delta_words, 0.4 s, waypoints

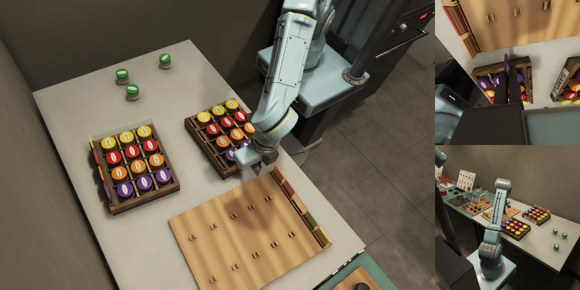R 172 722 418, 0 100 0, -85 -1 -52, 3. Base. Camera 861, 8 84 54, 100 -9 0

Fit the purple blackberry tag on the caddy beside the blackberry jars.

R left 78 down 17 away 42 ccw 1 close 3 B500501500
